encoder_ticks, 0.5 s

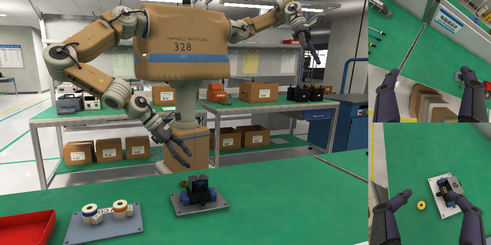R joints 35 57 -80 109 -16 -17 141, 350 -180 118, 39 57 -73, 83 -55 2, 75, tips 0 -46 146, 0 45 146. L joints 14 107 8 138 -58 6 -106, 369 370 455, 60 -21 -77, 16 -91 37, 126, tips 0 75 146, 0 -74 147. Torso joints 659. Base. Camera 955 -515 419, -85 46 -25, 47 88 0
2450,2691,1135,3292,1865,1850,3652,75,0,-46,146,0,45,146,2212,3270,2140,3614,1392,2118,837,126,0,75,146,0,-74,147,659,0,0,2048

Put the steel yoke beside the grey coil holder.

2286,2543,1128,3327,2356,1483,3565,76,0,-46,146,0,46,146,2211,3270,2140,3614,1392,2116,836,126,0,75,146,0,-74,147,660,0,0,2048
